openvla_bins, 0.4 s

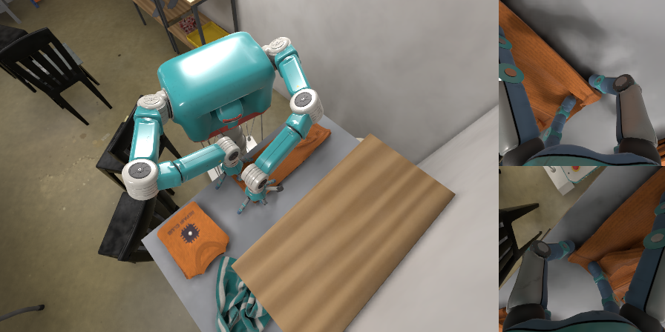R -62 36 1021, 6 44 90, 66 65 -37, 29, tips 0 -22 123, 97 0 108, 0 21 123, -95 0 110. L 32 127 972, 6 43 90, 67 65 -35, 29, tips 0 21 123, 96 0 108, 0 -21 123, -96 0 108. Base. Camera 949, -7 -42 -90

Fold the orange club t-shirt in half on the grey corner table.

129 129 127 128 128 128 27 128 133 128 128 128 128 128 122 127 128 128 128 126 127 129 128 128 128 30 128 123 128 128 128 128 128 134 127 128 128 128 128 128 128
